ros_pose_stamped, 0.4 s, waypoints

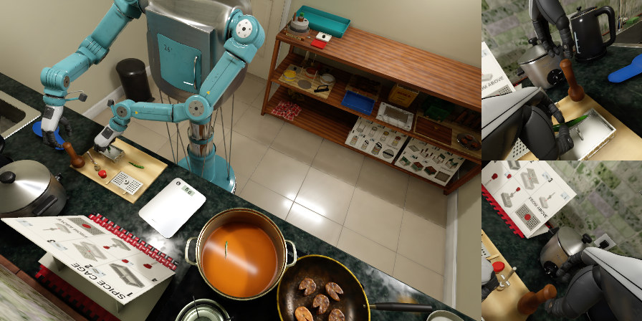R 542 -238 1029, 0 0 -100, 98 19 0, 43, tips 15 18 124, 23 76 125, 7 76 125. L 444 -162 933, -6 -31 -95, -100 8 3, 0, tips 18 -35 106, 19 -55 108, 7 -45 64. Base. Camera 828 612 1841, -55 -23 -80, -49 87 9
right_pose: {position: {x: 0.5416, y: -0.2377, z: 1.0289}, orientation: {x: 0.638, y: 0.770, z: 0.000, w: 0.000}}
right_gripper: {position: 0.0434}
right_thumb: {thumb_x: 0.0150, thumb_y: 0.0177, thumb_z: 0.1242}
right_index: {index_x: 0.0234, index_y: 0.0760, index_z: 0.1249}
right_middle: {middle_x: 0.0068, middle_y: 0.0763, middle_z: 0.1254}
left_pose: {position: {x: 0.4444, y: -0.1617, z: 0.9333}, orientation: {x: 0.672, y: -0.723, z: 0.095, w: 0.127}}
left_gripper: {position: 0.0002}
left_thumb: {thumb_x: 0.0178, thumb_y: -0.0346, thumb_z: 0.1061}
left_index: {index_x: 0.0186, index_y: -0.0551, index_z: 0.1082}
left_middle: {middle_x: 0.0068, middle_y: -0.0446, middle_z: 0.0635}
base: {forward: 0.0000, left: 0.0000, turn_left: 0.000}

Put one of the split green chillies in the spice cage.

right_pose: {position: {x: 0.5417, y: -0.2376, z: 1.0286}, orientation: {x: 0.638, y: 0.770, z: 0.000, w: 0.000}}
right_gripper: {position: 0.0436}
right_thumb: {thumb_x: 0.0151, thumb_y: 0.0174, thumb_z: 0.1243}
right_index: {index_x: 0.0234, index_y: 0.0757, index_z: 0.1249}
right_middle: {middle_x: 0.0068, middle_y: 0.0764, middle_z: 0.1254}
left_pose: {position: {x: 0.4479, y: -0.1605, z: 0.9136}, orientation: {x: 0.703, y: -0.691, z: 0.126, w: 0.115}}
left_gripper: {position: 0.0003}
left_thumb: {thumb_x: 0.0178, thumb_y: -0.0366, thumb_z: 0.1050}
left_index: {index_x: 0.0189, index_y: -0.0520, index_z: 0.1062}
left_middle: {middle_x: 0.0068, middle_y: -0.0447, middle_z: 0.0648}
base: {forward: 0.0000, left: -0.0001, turn_left: 0.000}
